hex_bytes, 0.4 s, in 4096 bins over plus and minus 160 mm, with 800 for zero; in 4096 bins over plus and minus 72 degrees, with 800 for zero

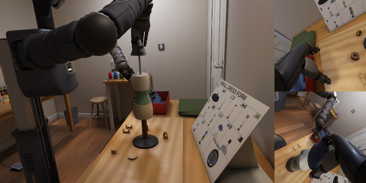R 1 32 801, 0 100 3, -19 -3 98, 96, tips 15 -15 121, 21 112 121, 4 114 121, -12 109 121, -29 106 101. L 13 328 1055, -1 99 -11, -100 0 3, 96, tips 15 10 123, 21 -104 125, 4 -104 125, -13 -105 122, -28 -103 103. Base. Camera 1270, -2 25 97, 100 8 0

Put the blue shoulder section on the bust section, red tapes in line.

8097F6848800800800000800800800800800800800800800800800800800800800800800800800800800000800800800800800800800800800800800800800800800800800800
